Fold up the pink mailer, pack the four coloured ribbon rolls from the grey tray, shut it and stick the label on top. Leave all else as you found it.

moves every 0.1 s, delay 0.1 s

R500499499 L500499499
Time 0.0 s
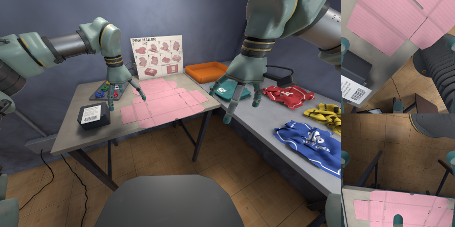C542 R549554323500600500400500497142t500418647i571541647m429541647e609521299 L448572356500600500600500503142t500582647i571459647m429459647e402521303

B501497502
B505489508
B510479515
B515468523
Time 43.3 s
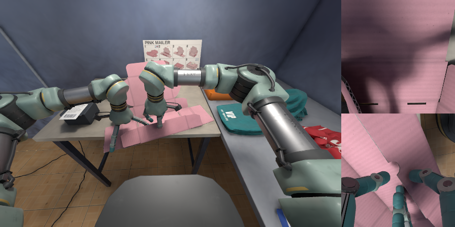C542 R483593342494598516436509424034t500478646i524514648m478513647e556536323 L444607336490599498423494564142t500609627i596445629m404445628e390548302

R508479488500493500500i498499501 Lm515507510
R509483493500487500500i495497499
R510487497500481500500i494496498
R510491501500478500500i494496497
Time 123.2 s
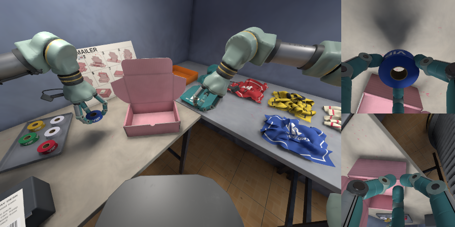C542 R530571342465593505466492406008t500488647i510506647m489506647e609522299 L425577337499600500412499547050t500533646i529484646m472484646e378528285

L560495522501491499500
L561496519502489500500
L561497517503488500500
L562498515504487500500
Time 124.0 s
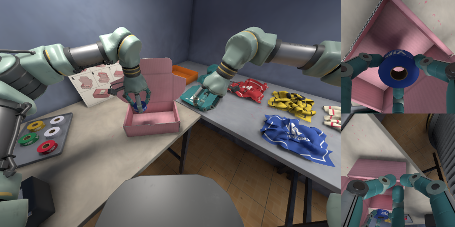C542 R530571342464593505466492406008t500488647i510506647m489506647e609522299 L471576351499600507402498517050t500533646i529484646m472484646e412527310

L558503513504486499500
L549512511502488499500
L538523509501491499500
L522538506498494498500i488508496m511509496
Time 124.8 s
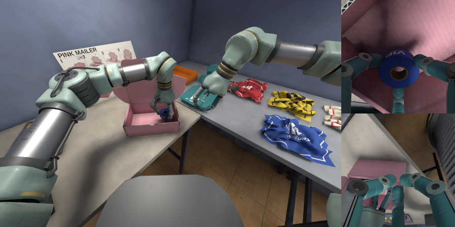C542 R530571341464593505466492406008t500488647i510506647m489506647e609522299 L493597357499600504400499498050t500533646i529484646m472484646e433541319

L499519498498500500500t500492497i491506497m509507497
L498511498t500497499i497502499m503502499
Lt500501500i501500500m499500500
Lt500502500i502499500m498499500
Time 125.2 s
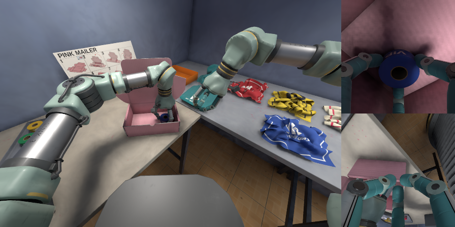C542 R530571341464593505466492406008t500488647i510506647m489506647e609522299 L493603357499600502400499498052t500535646i530483646m471484646e433545319

Lt500503500i503498500m497498500
Lt500504500i504498500m497498500
Lt500505500i505497500m495497500
Lm496497500
hold
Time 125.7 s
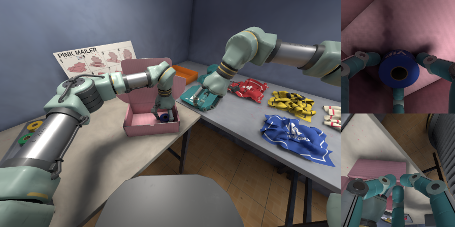C542 R530571342464593505466492406008t500488647i510506647m489506647e609522299 L493603357499600502400499498063t500540646i534481646m466481647e433545319

hold
L500494499
L500475499503500500500
L499454498506500500500
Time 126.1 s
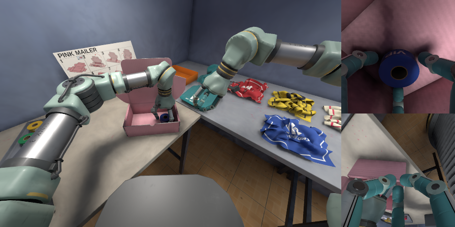C542 R530571341464593505466492406008t500488647i510506647m489506647e609522299 L493600357499600502400499498066t500541646i536480646m464480646e433543319

L494442496507501500500
L488445494506503501500t500501500i501499500m499499500
L476458492503506501500
L464472490500509501500t500502500i502499500m498499500
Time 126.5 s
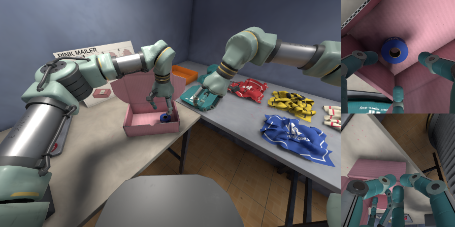C542 R530571341464593505466492406008t500488647i510506647m489506647e609522299 L489581356498599510400498502067t500542646i536479646m464479646e428530316

L451485487498512501500
L443492485497514501500t500502500i502499500m498499500
L439496484496516501500
L439497484495516500500t500502500i501499500m498499500
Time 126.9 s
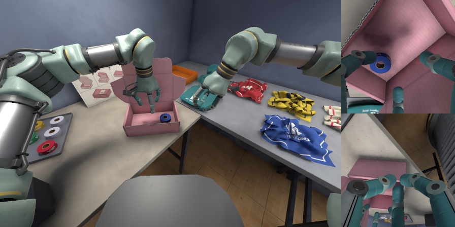C542 R530571342464593505466492406008t500488647i510506647m489506647e609522299 L470577351499600508402497519071t500544646i538478646m462478646e411527309

L439498484496516500500
L439498484496516500500t500502500i502499500m498499500
L440498483496516501500
L442498482496517501500
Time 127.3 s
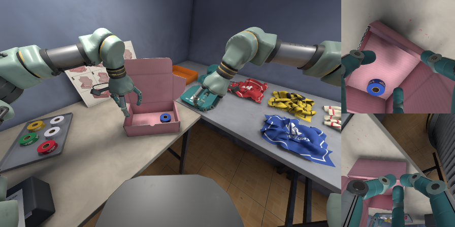C542 R530571342464593505466492406008t500488647i510506647m489506647e609522299 L447577345500600502408499539075t500546646i539478646m461477646e393526299

L444500481498518501500
L445502479499520500500
L447503477499521500500
L448503477499521500500
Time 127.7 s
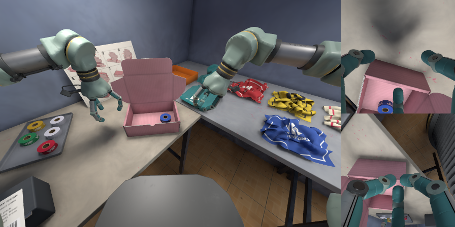C542 R530571342464593505466492406008t500488647i510506647m489506647e609522299 L429577338500600501418500558075t500546646i540477646m460477646e382527289

L449503477500521501500
L449503477500522501500
L449503476500522501500
L449503476500522500500
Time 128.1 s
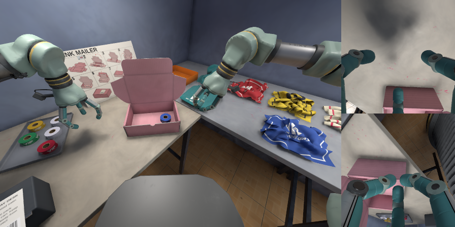C542 R530571342464593505466492406008t500488647i510506647m489506647e609522299 L410579330500600500437500578076t500546646i540477646m460477646e370529275

L449503476500522500500
L448503477500522500500
L449503477500522501500
L449503477500522501500
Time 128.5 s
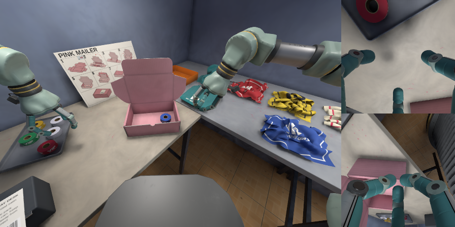C542 R530571342464593505466492406008t500488647i510506647m489506647e609522300 L391581322501600501461500592076t500546646i540477646m460477646e362533260

L449503476500522501500
L452503478499521501500
L468502484499514501500
hold
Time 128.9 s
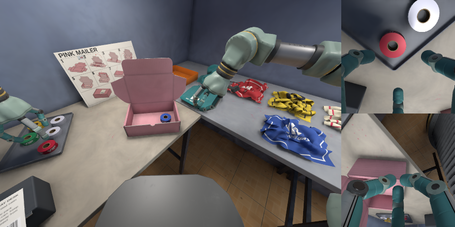C542 R530571342465593505466492406008t500488647i510506647m489506647e610522300 L371583313500600500488500599076t500546646i540477646m460477646e357540246

hold
L502498500500500500500
hold
hold
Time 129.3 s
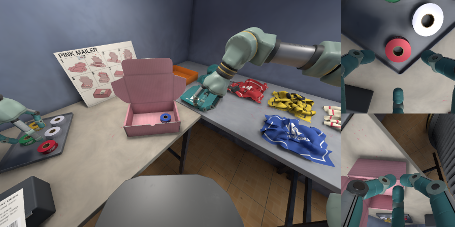C542 R530571342465593505466492406008t500488647i510506647m489506647e609522300 L370583313500600500490500599076t500546646i540477646m460477646e357540245

hold
hold
L501519499
L501538500
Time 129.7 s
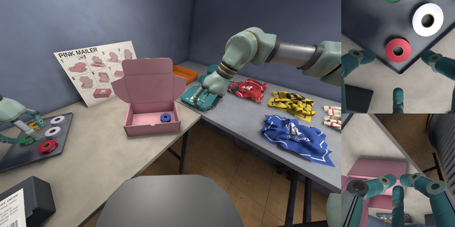C542 R530571342465593505466492406008t500488647i510506647m489506647e609522300 L370584313500600500490500599076t500546646i540477646m460477646e357540245

L501543499
L501533500
L501524499
L502520499
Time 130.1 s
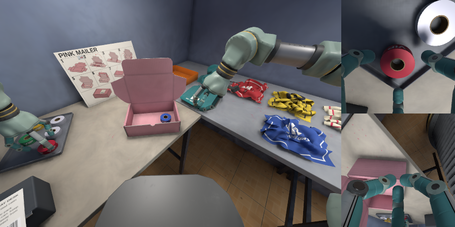C542 R530571342465593505466492406008t500488647i510506647m489506647e609522300 L370599313500600500490500599076t500546646i540477646m460477646e356545244

L501512499
L501505499
hold
Lt500496500i496502500m504502500
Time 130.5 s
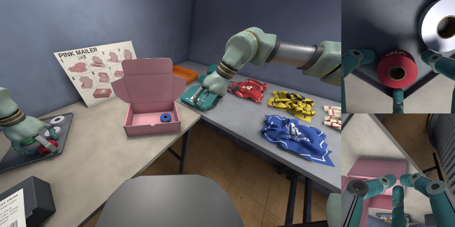C542 R530571342465593505466492406008t500488647i510506647m489506647e609522300 L370602313500600500490500599076t500546646i540477646m460477646e356546244

Lt500488500i490506500m510506500
Lt500488500i490506500m510506500
Lt500489500i490505500m510506500
Lt500497499i496502499m504502499
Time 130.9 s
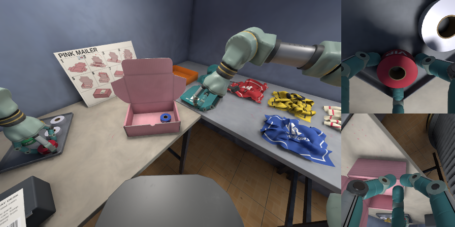C542 R530571342465593505466492406008t500488647i510506647m489506647e609522300 L370602313500600500490500599053t500534647i531483646m470483647e356546244

Lt500495499i492504498m508505498
Lt500491497i487507496m513507495
Lt500490497i487507496m513507495
L501495499
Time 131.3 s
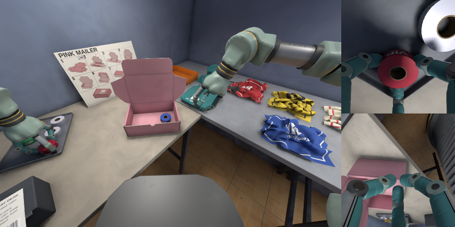C542 R530571342465593505466492406008t500488647i510506647m489506647e609522300 L370602313500600500490500599050t500533646i529483646m471484646e356546244

L502481500m512507496
L504464501i488507496e502487505
L508451502e504479510
L510450502
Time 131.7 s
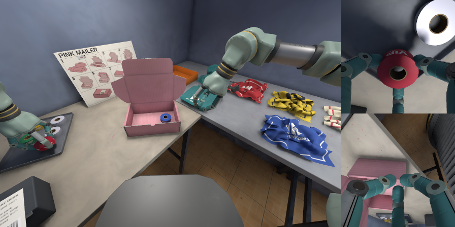C542 R530571342465593505466492406008t500488647i510506647m489506647e610522300 L372592313500600500490500599050t500533646i529484646m471484646e357542245

L508465501
hold
hold
hold
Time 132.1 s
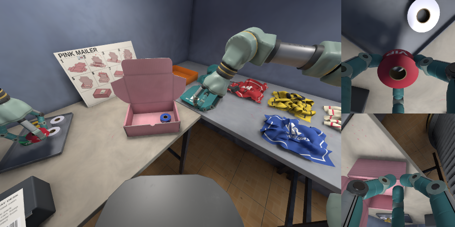C542 R530571342465593505466492406008t500488647i510506647m489506647e609522300 L373584314500600500490500599050t500533646i529484646m471484646e357539246

hold
L522496508500497500500
L544493517500494500500
L559491524500492501500
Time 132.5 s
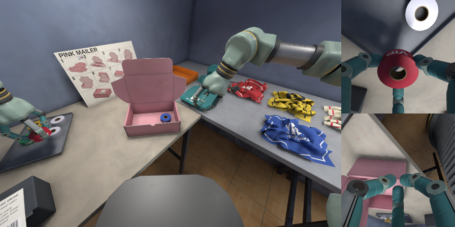C542 R530571342465593505466492406008t500488647i510506647m489506647e610522300 L380583317500600500486500599050t500533646i529484646m471484646e359536251

L561492525500492501500
L560492525500491500500
L560492524501491499500
L560492524501491499500
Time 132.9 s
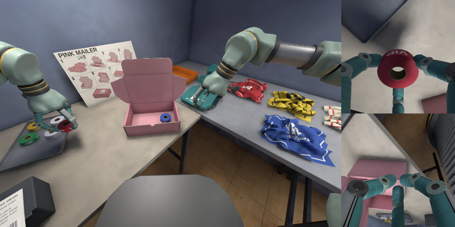C542 R530571342465593505466492406008t500488647i510506647m489506647e609522299 L402581327499600500475500597050t500533646i529484646m471484646e366530267

L560492523501491499500
L559492524500491500500
L559492524500491500500
L560492523500491500500
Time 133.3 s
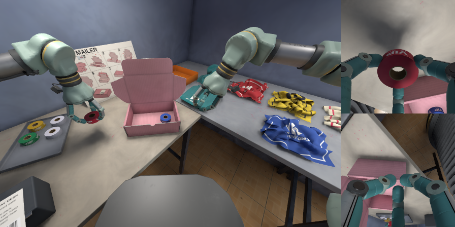C542 R530571342465593505466492406008t500488647i510506647m489506647e609522299 L424578336499600500464500593050t500533646i529484646m471484646e378526284

L561493521501490499500
L561495518501489499500
L560498516501489500500
L555505513500489500500
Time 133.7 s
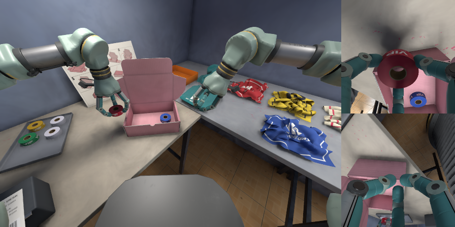C542 R530571342465593505466492406008t500488647i510506647m489506647e609522299 L443577343500600500454500589050t500533646i529484646m471484646e389524295

L547514510500490500500
L533529506500493500500
L520540503501496499500i488508496
L509546500501498499500e504528510
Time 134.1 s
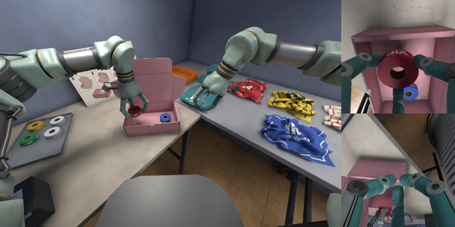C542 R530571342464593505466492406008t500488647i510506647m489506647e609522299 L459584347499600500444500583050t500533646i529484646m471484646e402527305

L502545499
L499537498
L499527499t500493498i491506497m508505498
L499514499t500498499i497502499m503502499
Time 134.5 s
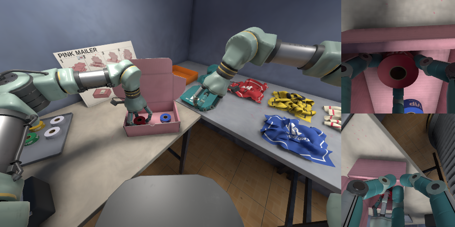C542 R530571342464593505466492406008t500488647i510506647m489506647e609522299 L461600347500600500443500582050t500533646i529484646m471484646e402537308

L500505499t500501500i501500500m499500500
Lt500502500i502499500m498499500
Lt500503500i503498500m497498500
Lt500504500i503498500m497498500
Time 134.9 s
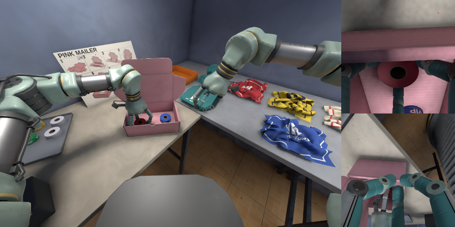C542 R530571342464593505466492406008t500488647i510506647m489506647e609522299 L461603347500600500443500582056t500536646i532483646m469482646e402539308

Lt500505500i504497500m496497500
Lt500504500
hold
Lm498499500
L500495499
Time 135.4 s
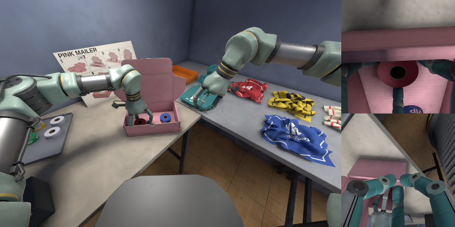C542 R530571342464593505466492406008t500488647i510506647m489506647e609522299 L461603347500600500443500582065t500541646i535480646m465480646e402539308

L500476499
L499454499
L495442498500499500500
L489445496500497500500t500503500i502498500m498499500
